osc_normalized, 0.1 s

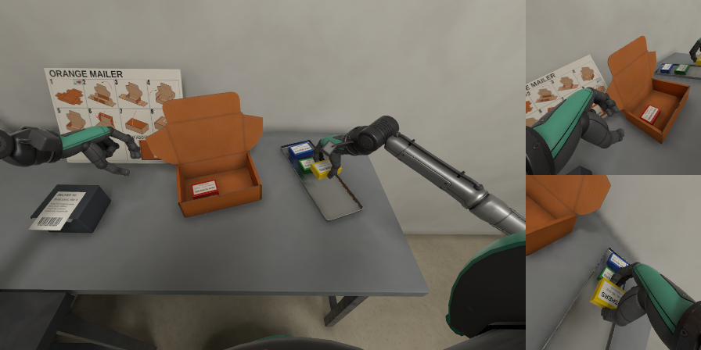R 500 -330 934, 1 1 -100, 100 9 1, 44, tips 15 16 124, 24 75 125, 6 75 125, -10 42 56, -22 42 51. L 543 173 1041, 2 -39 -92, -87 45 -21, 32, tips 15 -23 125, 24 -70 125, 6 -71 125, -10 -40 66, -22 -39 59. Base. Head -16 46. Camera 90 -22 1416, 65 -19 -73, -27 -96 1

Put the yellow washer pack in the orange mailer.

[0.071, 0.111, 0.029, 0.000, -0.001, 0.006, 0.39, 0.000, 0.000, 0.000, 0.000, 0.000, 0.000, 0.000, 0.000, 0.000, 0.000, 0.000, 0.000, 0.000, 0.000, 0.000, 0.000, 0.000, 0.000, 0.000, 0.000, 0.000, 0.34, 0.000, 0.000, 0.000, 0.000, 0.000, 0.000, 0.000, 0.000, 0.000, 0.000, 0.000, 0.000, 0.000, 0.000, 0.000, 0.000, 0.000, 0.000, 0.000, 0.000]
